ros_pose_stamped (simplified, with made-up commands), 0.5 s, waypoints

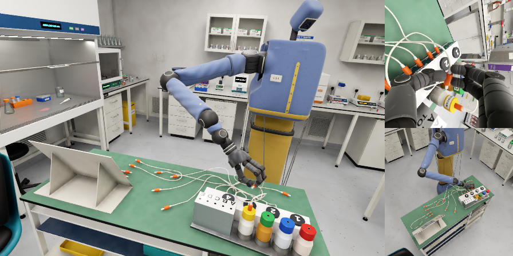R 767 -39 170, 19 77 -62, 40 51 76, 6, tips 0 -16 158, 15 12 160, -15 14 160. Base. Camera 1560 -61 718, -86 -32 -38, -37 92 6
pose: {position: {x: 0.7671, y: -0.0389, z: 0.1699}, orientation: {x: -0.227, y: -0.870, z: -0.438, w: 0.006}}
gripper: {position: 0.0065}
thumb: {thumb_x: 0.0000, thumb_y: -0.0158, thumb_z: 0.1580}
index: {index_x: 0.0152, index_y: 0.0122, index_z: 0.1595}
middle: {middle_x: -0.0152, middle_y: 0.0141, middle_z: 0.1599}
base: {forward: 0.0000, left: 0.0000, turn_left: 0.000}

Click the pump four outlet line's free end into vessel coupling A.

pose: {position: {x: 0.8164, y: -0.0840, z: 0.1916}, orientation: {x: -0.461, y: -0.692, z: -0.553, w: 0.064}}
gripper: {position: 0.0000}
thumb: {thumb_x: 0.0000, thumb_y: -0.0014, thumb_z: 0.1494}
index: {index_x: 0.0152, index_y: 0.0010, index_z: 0.1530}
middle: {middle_x: -0.0152, middle_y: 0.0008, middle_z: 0.1530}
base: {forward: 0.0000, left: -0.0001, turn_left: -0.001}
